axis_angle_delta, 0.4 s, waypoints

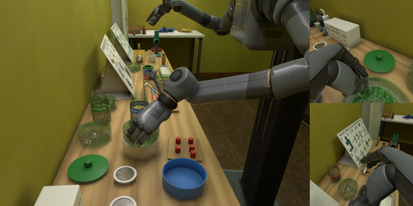R 539 -450 1135, 56 12 -82, 22 -97 1, 96, tips 17 -13 122, 29 106 123, 6 107 125, -18 107 121. L 499 418 890, 48 -18 -86, -35 -94 0, 0, tips 16 -37 123, 24 -53 125, 6 -54 123, -13 -49 121. Base. Camera 384 983 1273, 8 -90 -43, -100 -9 1

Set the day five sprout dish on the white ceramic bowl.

right position: 0.0 0.0 0.0; thumb: 0.0 0.0 0.0; index: 0.0 0.0 0.0; middle: 0.0 0.0 0.0; ring: 0.0 0.0 0.0
left position: 0.0 0.2 0.6; rotation: -0.58 0.79 -0.22 0.1; gripper: 1.6; thumb: 0.1 0.7 0.0; index: 0.1 -1.0 0.0; middle: 0.0 -0.8 0.1; ring: -0.1 -1.4 0.0
base: 0.0 0.0 0.0
